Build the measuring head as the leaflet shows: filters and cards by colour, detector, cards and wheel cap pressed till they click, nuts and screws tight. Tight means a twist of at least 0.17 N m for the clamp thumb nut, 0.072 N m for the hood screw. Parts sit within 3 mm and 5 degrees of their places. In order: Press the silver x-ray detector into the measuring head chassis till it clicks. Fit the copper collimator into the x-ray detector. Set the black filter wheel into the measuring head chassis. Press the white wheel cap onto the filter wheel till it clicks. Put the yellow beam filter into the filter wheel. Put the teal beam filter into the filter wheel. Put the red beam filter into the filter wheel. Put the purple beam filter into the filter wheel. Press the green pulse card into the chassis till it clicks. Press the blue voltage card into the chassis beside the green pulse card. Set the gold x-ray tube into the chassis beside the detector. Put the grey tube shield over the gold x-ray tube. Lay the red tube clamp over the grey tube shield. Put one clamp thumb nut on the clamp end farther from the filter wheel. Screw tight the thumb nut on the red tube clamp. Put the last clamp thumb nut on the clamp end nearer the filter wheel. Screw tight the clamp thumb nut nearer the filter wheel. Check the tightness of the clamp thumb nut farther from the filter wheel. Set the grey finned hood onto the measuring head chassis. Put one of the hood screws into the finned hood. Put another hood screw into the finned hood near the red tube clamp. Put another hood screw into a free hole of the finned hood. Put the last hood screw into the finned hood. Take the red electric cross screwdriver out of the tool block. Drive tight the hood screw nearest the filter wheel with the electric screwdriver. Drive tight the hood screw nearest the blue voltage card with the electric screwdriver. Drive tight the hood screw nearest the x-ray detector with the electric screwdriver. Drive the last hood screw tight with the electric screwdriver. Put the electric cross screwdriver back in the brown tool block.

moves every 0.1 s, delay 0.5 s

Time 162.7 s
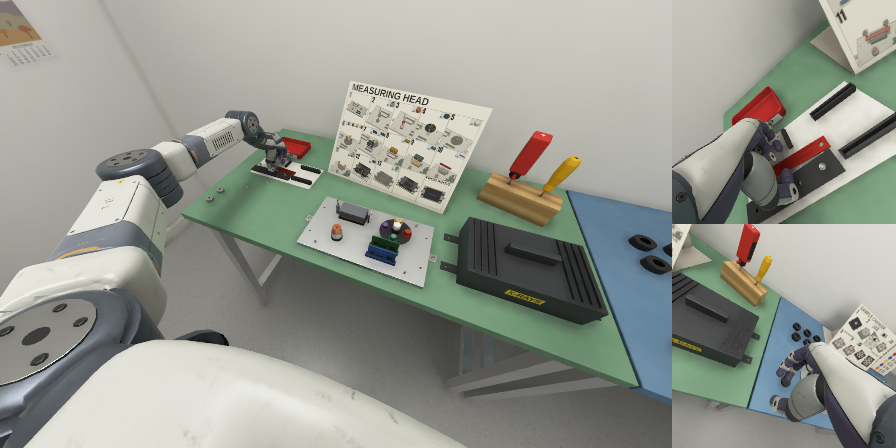C549 R639582270500600500557500582027t515526625i524568625m507568625r490540566l479540559e626565172 L446628432498600495457494410015t517475606i517431607m506456575r490459566l479461559e412568336 E523549

hold
Lt500500501
hold
L500501501
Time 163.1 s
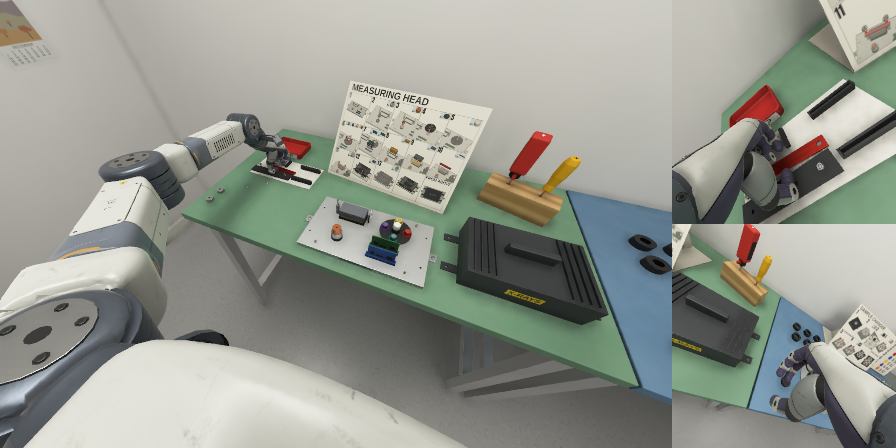C549 R639582270500600500557500582027t515526625i524568625m507568625r490540566l479540559e626565172 L446628432498600495457494410015t517475606i517431607m506456575r490459566l479461559e412568336 E523549

L501501502
L502501504
L502502505
L502502504
L502501504
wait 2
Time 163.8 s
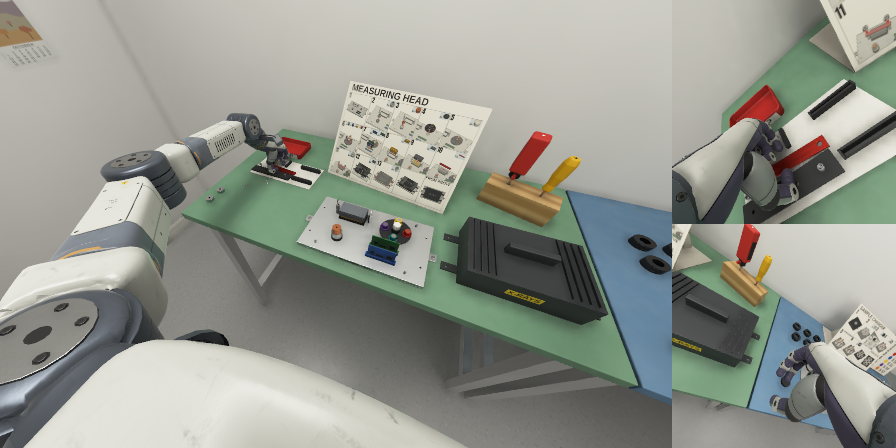C549 R639582270500600500557500582027t515526625i524568625m507568625r490540566l479540559e626565173 L447628433497600495457494410016t517475606i517431607m506456575r490459566l479461559e414568337 E523549

L500500501
hold
hold
L499500499
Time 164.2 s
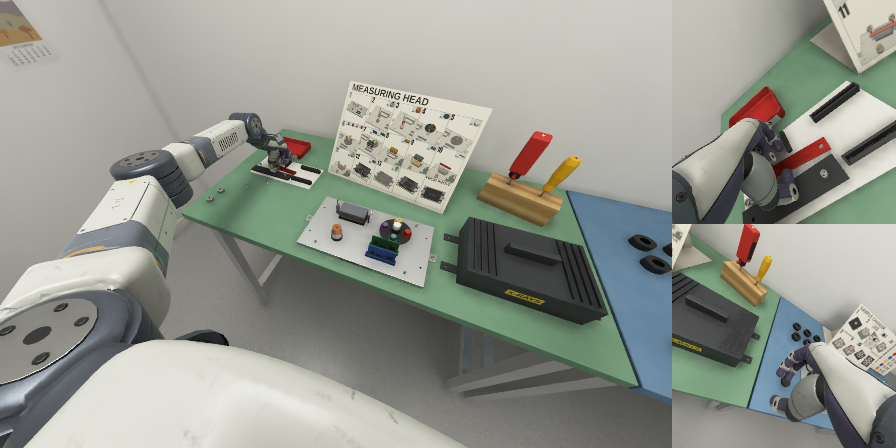C549 R639582270500600500557500582027t515526625i524568625m507568625r490540566l479540559e626565172 L447629434498600495457494410016t517475607i517431607m506456575r490459566l479461559e416569337 E523549

L499500498t500499500i500505501e496496499
L498500497
L498500497i501505500
L499501498i501506500
L500501499i501506500
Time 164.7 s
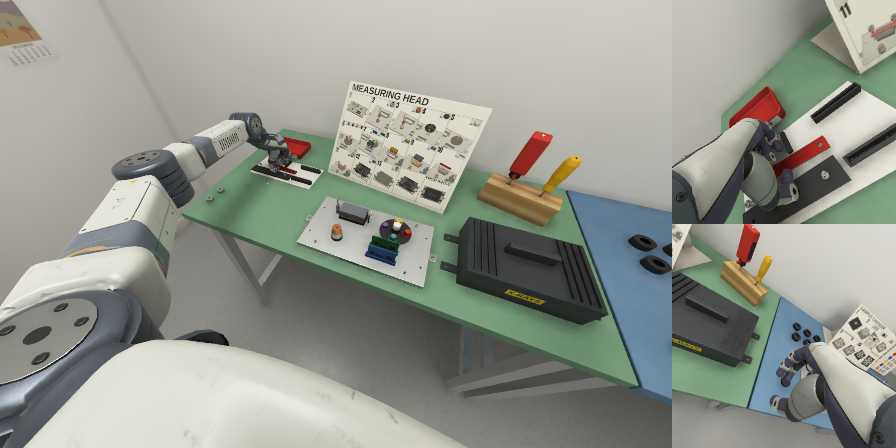C549 R639582270500600500557500582027t515526625i524568625m507568625r490540566l479540559e626565172 L447629434498600495457494410016t517475607i517431607m506456575r490459566l479461559e416569337 E523549

L500501499t500501500i500505500
Li500506500
L500497500i500506499
L500493500i501506499
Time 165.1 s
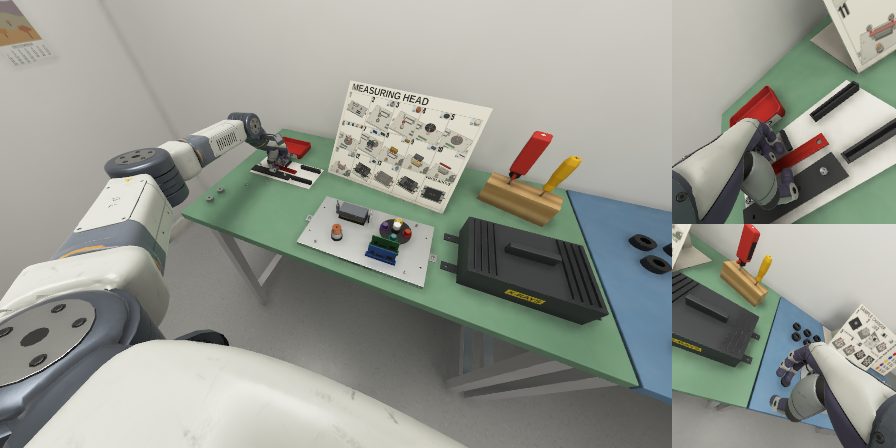C549 R639582270500600500557500582027t515526625i524568625m507568625r490540566l479540559e626565172 L447628433498600495457494410012t517473607i518437608m506456575r490459566l479461559e414567337 E523549

L500488500t501496499i501503498
L500485500t501488496i502508495m500500497r500500498l500500498
L500483500t501482492i503514490r500500497l501500497
L500483500t501483491i503517487m500500497
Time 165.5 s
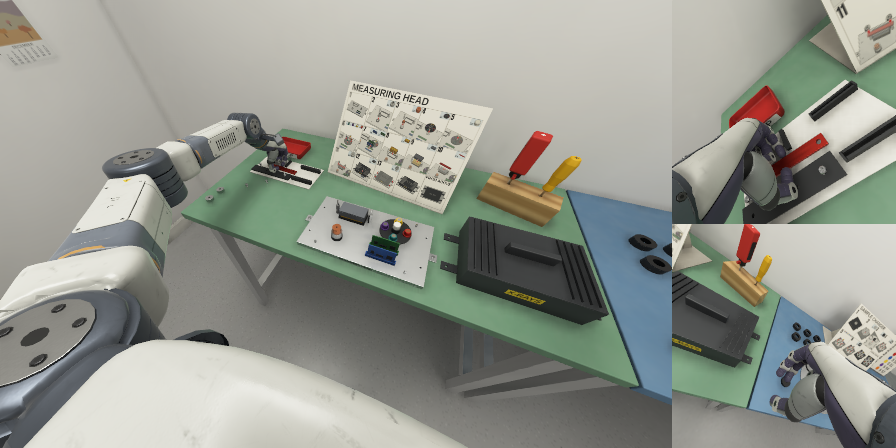C549 R639582270500600500557500582027t515526625i524568625m507568625r490540566l479540559e626565172 L447628433497600495457494410008t517473606i518444609m506457574r490459566l479461559e414567337 E523549

L500490500t501482489i504522485m500500497r500500497l501499497
L500496500m500500497r500500497
L500500500i504521485m500500497l500500498
Lm500500497r500500497l500500498
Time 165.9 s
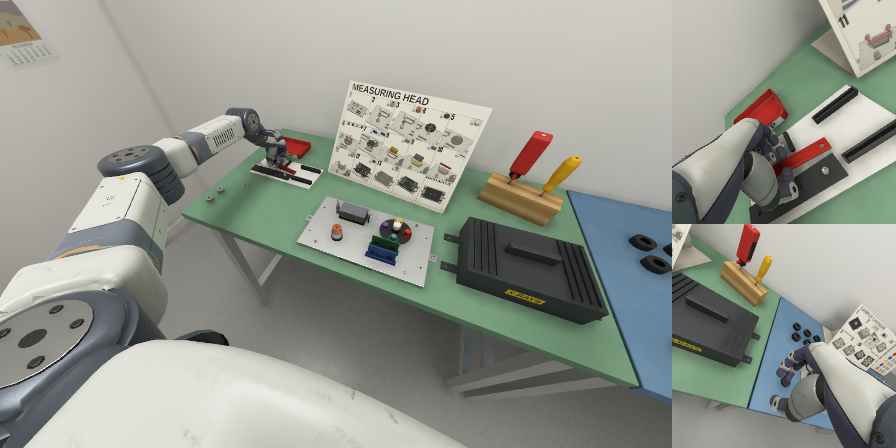C549 R639582270500600500557500582027t515526625i524568625m507568625r490540566l479540559e626565172 L447623433498600495457494410006t518471607i519443609m506456573r490459564l478461558e413565336 E523549

L501499500
L502493498m500500497r500499497l500499498
L506487494500500499500
L515487484499500498500t500482487m500500497
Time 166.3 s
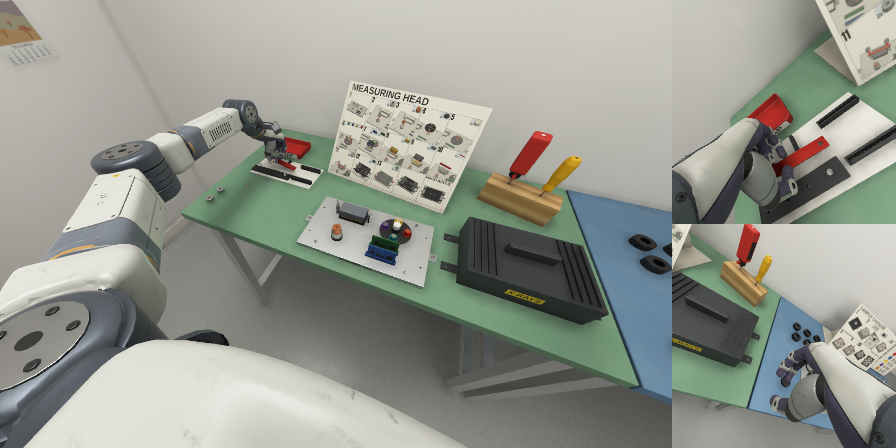C549 R639582270500600500557500582027t515526625i524568625m507568625r490540566l479540559e626565172 L447619433497600495457494410005t519470609i518443610m506456569r490459561l479460555e412564336 E523549

L525490474498500498500m500499498r499499499l500499499
L533493467498500497500e484493492
L536494464498500497500
L536494463498500497500
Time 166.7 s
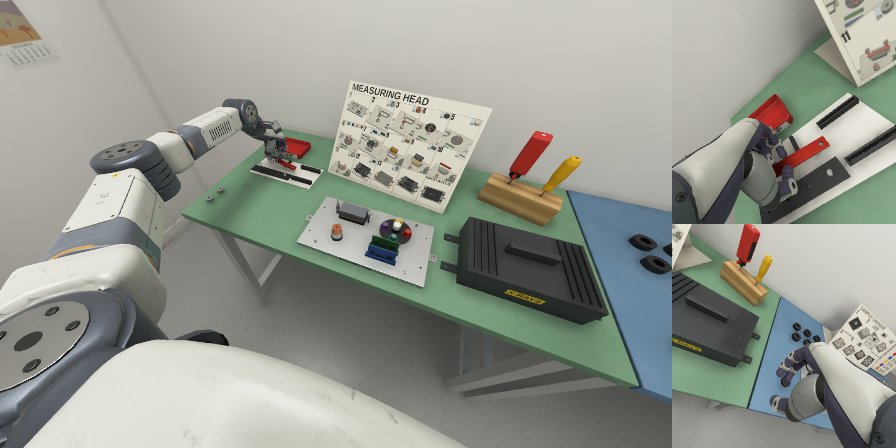C549 R639582270500600500557500582027t515526625i524568625m507568625r490540566l479540559e626565172 L447618432498600495457494410005t519470609i519443610m506456565r490459558l479460552e411563336 E523549

L537494463497500496500
L536494464497501496500
L537494463497501496500
L536494463497500496500e499495500
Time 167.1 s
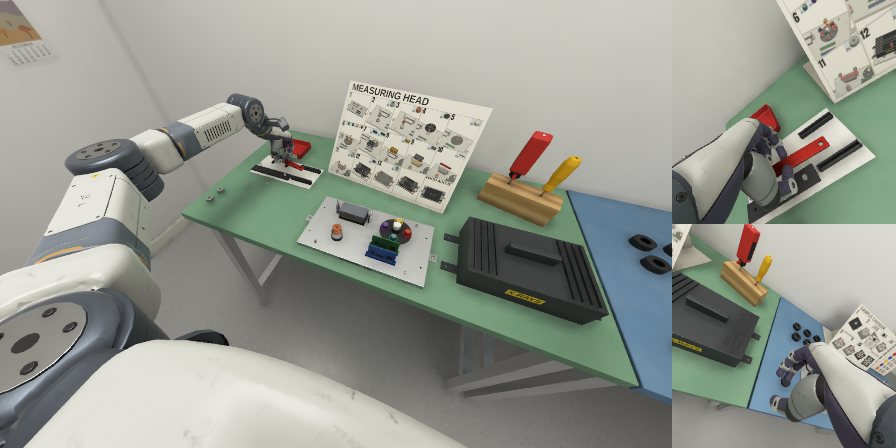C549 R639582270500600500557500582027t515526625i524568625m507568625r490540566l479540559e626565172 L459614421501600493457494410006t519470609i519443610m506455563r490458557l478459551e404560332 E523549

L536494464497500497500
L537493464497501497500
L537494464497501496500
L536495463497500496500
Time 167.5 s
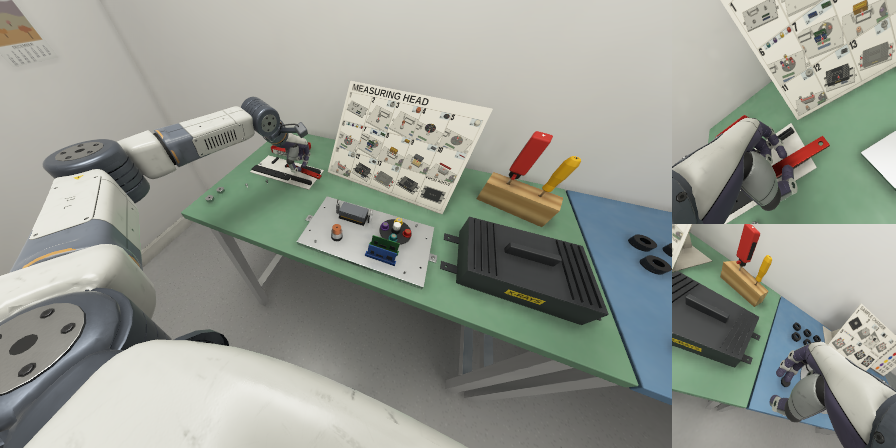C549 R639582270500600500557500582027t515526625i524568625m507568625r490540566l479540559e626565172 L477611403507599489456493410006t519470609i519443610m506455563r490458557l478459551e402560330 E523549

L536494463498500497500
L534494466498501497500
L530497471498501497500
L520505480e509501505
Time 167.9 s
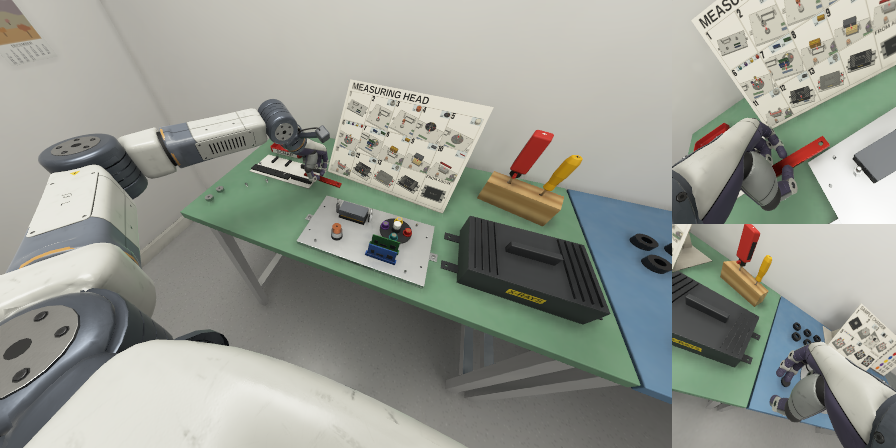C549 R639581270500600500557500582027t515526625i524568625m507568625r490540566l479540559e626565173 L493607387512598485456492411006t519470609i519443610m506455563r490458557l478459551e403558332 E523549

L511511489499500499500e506502503
L504509496499500499500
hold
hold
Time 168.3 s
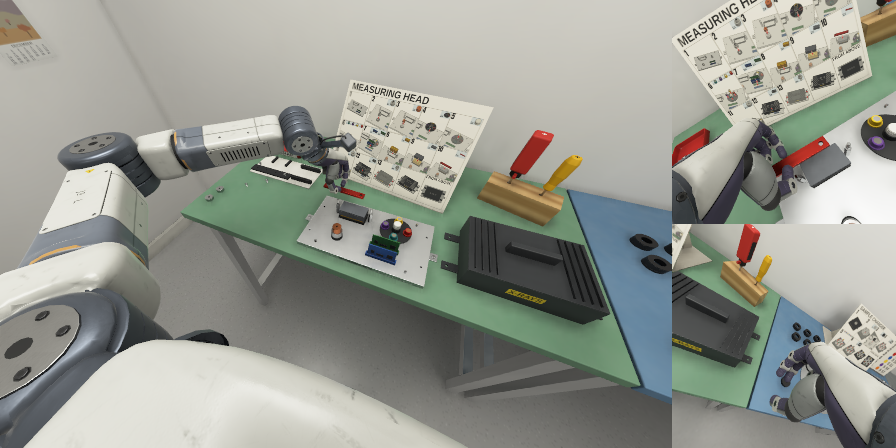C549 R639581270500600500557500582027t515526625i524568625m507568625r490540566l479540559e626565173 L506605374516597483455492411006t519470609i519443610m506455563r490458557l478459551e408559335 E523549

hold
L499503501
L499507501499500500500
L499507501
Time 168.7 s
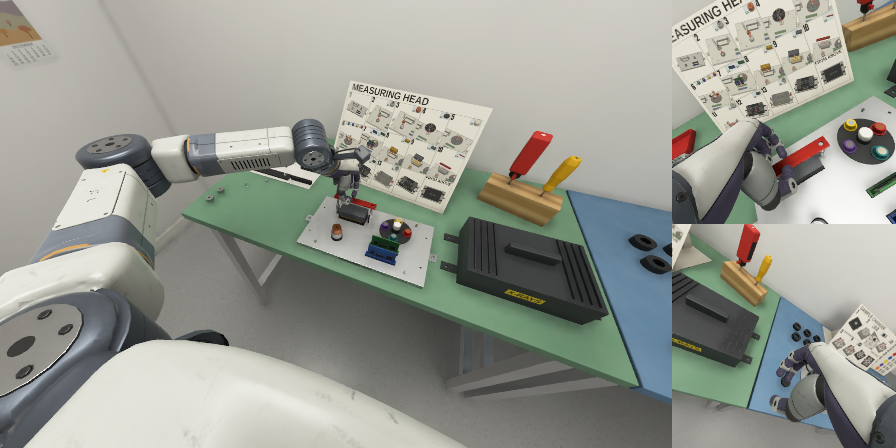C549 R639582270500600500557500582027t515526625i524568625m507568625r490540566l479540559e626565172 L511609369517597482455491411006t519470609i519443610m506455563r490458557l478459551e410561335 E523549

L500505501
L500504500
L500504500t499482486i504521485r500499499
hold
L500501500
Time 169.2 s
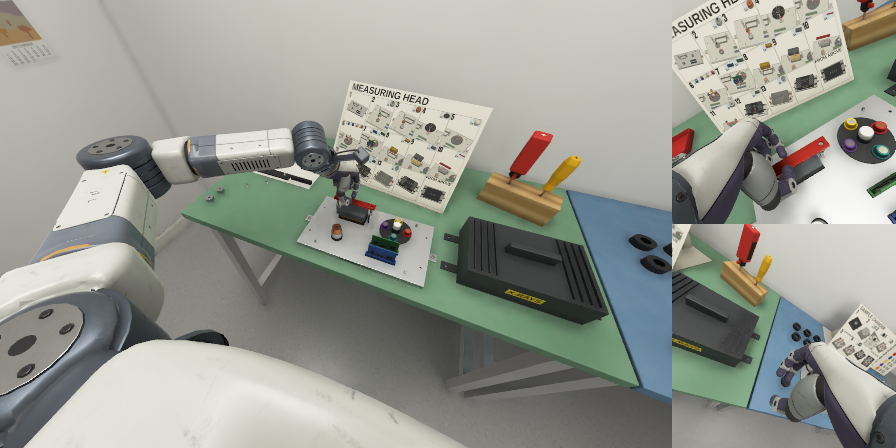C549 R639582270500600500557500582027t515526625i524568625m507568625r490540566l479540559e626565172 L510611369517597481455490411006t519470609i519443610m506455563r490458557l478459551e410561335 E523549

hold
hold
L500502500
L500505500
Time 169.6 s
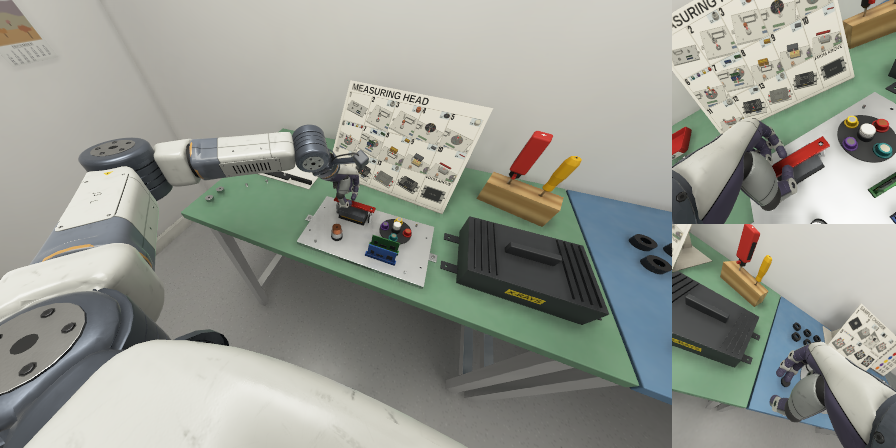C549 R639582270500600500557500582027t515526625i524568625m507568625r490540566l479540559e626565172 L510613370517597481455491411006t519470609i519443611m506455563r490458556l478459551e410562335 E523549

L500506501
L500506501
L500505501
L500505501
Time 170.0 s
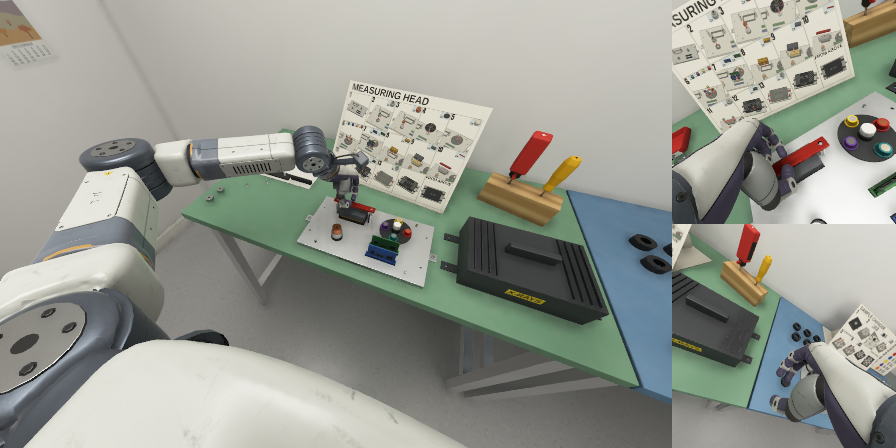C549 R639582270500600500557500582027t515526625i524568625m507568625r490540566l479540559e626565172 L510613370517597481455491411005t519469608i518442611m506455563r490457556l478459551e410562335 E523549

L500504501t498484488i505523483
hold
hold
Lt498486493i503518488
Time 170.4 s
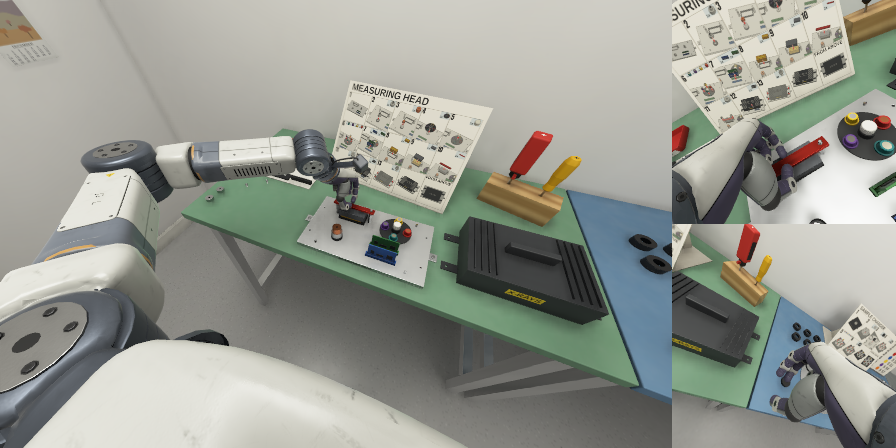C549 R639582270500600500557500582027t515526625i524568625m507568625r490540566l479540559e626565173 L510615369517597481455490411005t519469608i518442612m506455563r490457556l478459551e410563335 E523549

L500501501t499495497i501507496
Lt500501500i500499500
Lt500503499i499496500
Lt500505499i499494500
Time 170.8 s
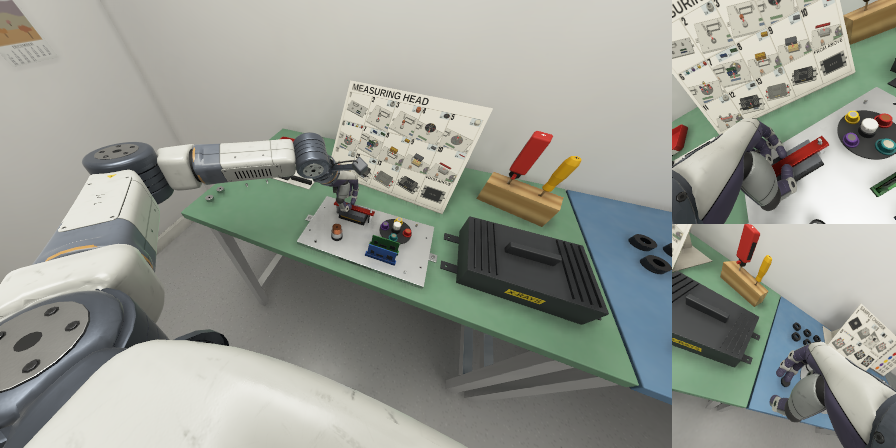C549 R639582270500600500557500582027t515526625i524568625m507568625r490540566l479540559e626565173 L510616370517597481455491411005t519469608i518442612m506455563r490457556l478459551e410564335 E523549

Lt499510499i499487498m500501505r500500503l500501502
Lt499504499i499491497m500500506r500501504l501502505
Lt499500499i499495497m500500506r500502507l500501504
Li500500498m500500506r500501504
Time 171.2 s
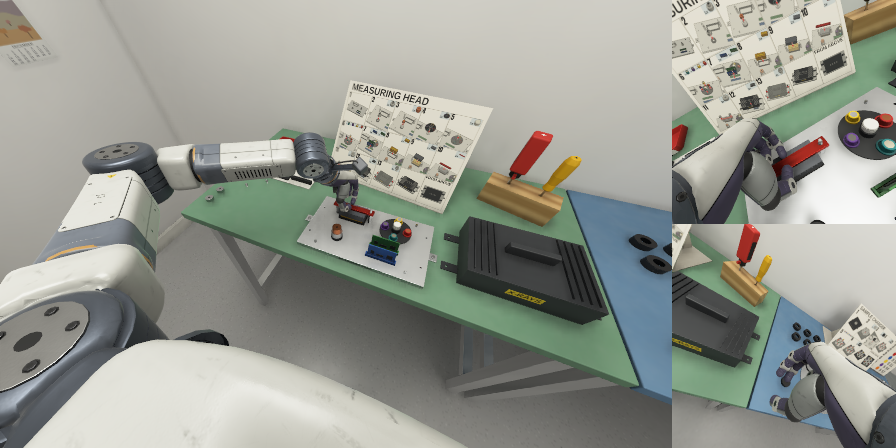C549 R639582270500600500557500582027t515526625i524568625m507568625r490540566l479540559e626565172 L510616370517597481455491411008t518471608i518440611m506455563r490457556l478459551e410564335 E523549

Lm500501505r500499503l500500502
Li500501500r500500502
Lt500499500r500500502
Ll500500502
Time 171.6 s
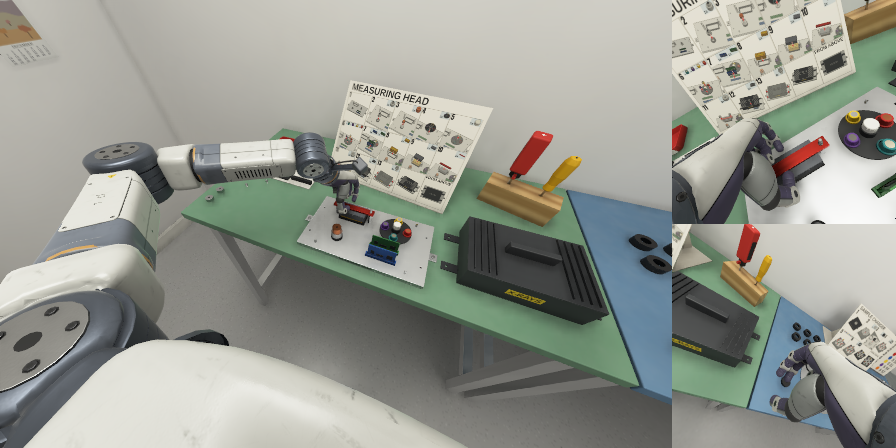C549 R639582270500600500557500582027t515526625i524568625m507568625r490540566l479540559e626565172 L510616370517597481455491411019t518477607i517430608m506456569r490459561l478460555e410564335 E523549

Lr500501501
Lr500501501
Lr500501501l501500501
L500499500
L500497500
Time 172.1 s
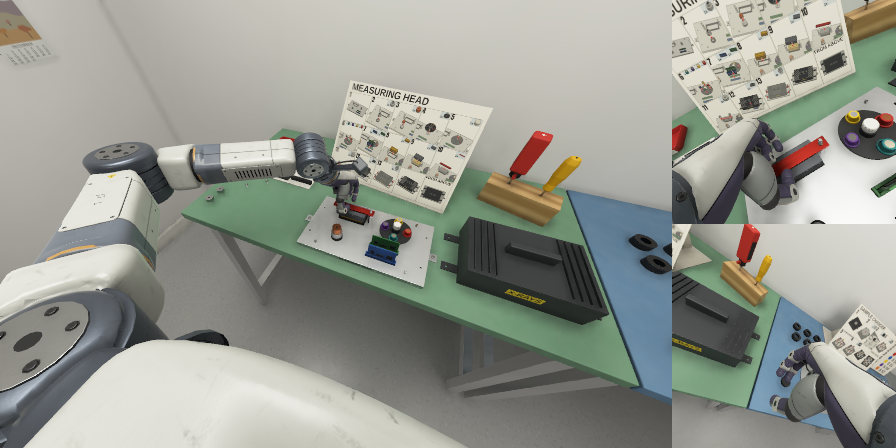C549 R639582270500600500557500582027t515526625i524568625m507568625r490540566l479540559e626565172 L510616370517597481455491411015t517474607i517431608m506457574r490460565l478460559e410564335 E523549

hold
Ll500501500
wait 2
Lt500501501i500499502m500500501
Lt501506508i500491510m499499512
Lt500519516i501478516m498489532
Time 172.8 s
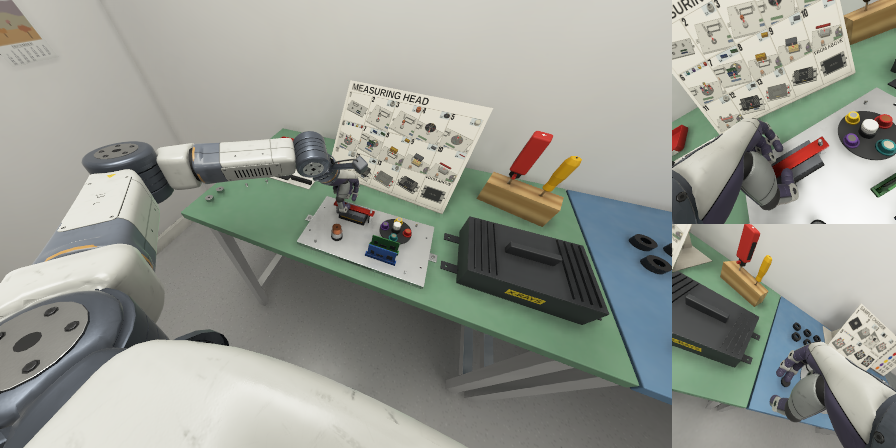C549 R639582270500600500557500582027t515526625i524568625m507568625r490540566l479540559e626565172 L510615370517597481455490411015t517474607i517431608m506457574r490460566l478461559e410563335 E523549

Lt499530515i504469513m499460546
Lt500529507i505477505m501441536
Lt498518500i506490500m502456516
Lt498508499i504495499m502472503
Lm500489500
hold
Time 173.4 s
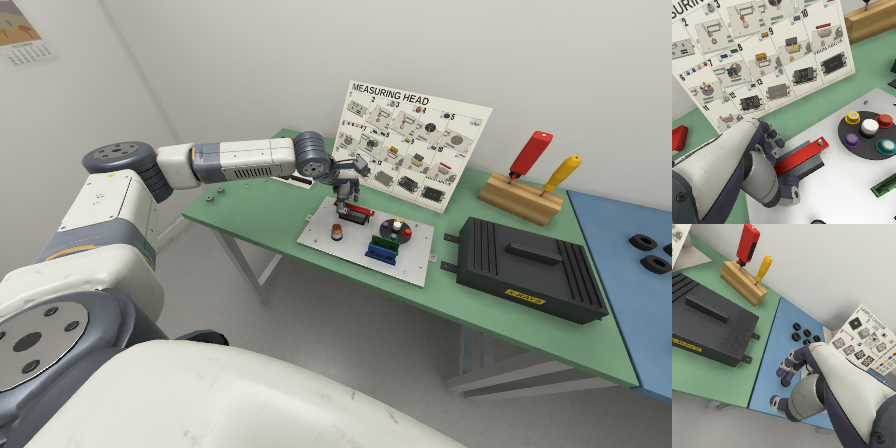C549 R639582270500600500557500582027t515526625i524568625m507568625r490540566l479540559e626565172 L510615370517597481455491411052t517493623i518407625m504444609r490460566l478461559e410563335 E523549

L500499500m500497500
L500492500
L499484500t500496501i500506501m500505500
L492476501500498501500t500489501i500515501m500512500
